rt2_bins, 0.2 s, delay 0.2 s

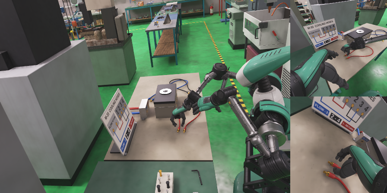R 574 118 49, -1 7 -100, 100 5 0, 28, tips 15 26 124, 24 68 125, 6 69 125, -10 40 66, -21 39 60. L 370 250 263, -2 -51 -86, -100 4 0, 96, tips 15 12 123, 21 -106 124, 4 -106 125, -13 -107 122, -28 -104 102. Base. Camera 208 1247 880, 40 -80 -45, -91 -38 -14

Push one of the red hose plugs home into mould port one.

0 129 127 124 130 127 129 181 128 128 128 128 128 128 128 128 128 128 128 128 128 128 128 128 128 128 128 128 128 0 128 128 128 128 128 128 128 128 128 128 128 128 128 128 128 128 128 128
